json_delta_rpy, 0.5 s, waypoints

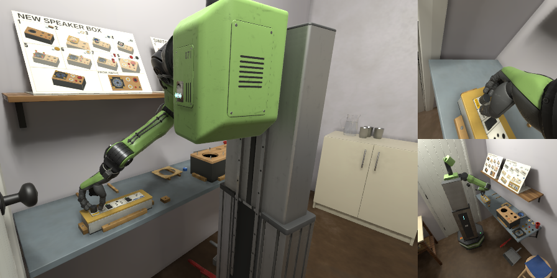R 289 -404 836, 1 0 -100, 79 -61 0, 30, tips 15 24 124, 23 69 125, 6 69 125, -10 40 66. Base. Camera 311 381 1271, -52 -82 -25, -85 53 3

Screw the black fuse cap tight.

{"arm": {"position": {"x": 0.3, "y": -0.3, "z": -0.1}, "rotation": {"roll": -1.7, "pitch": -1.1, "yaw": 52.9}, "thumb": {"thumb_x": 0.2, "thumb_y": 0.3, "thumb_z": 0.0}, "index": {"index_x": 0.0, "index_y": -0.3, "index_z": 0.0}, "middle": {"middle_x": 0.0, "middle_y": 0.2, "middle_z": 0.1}, "ring": {"ring_x": 0.0, "ring_y": 0.3, "ring_z": -0.6}}}
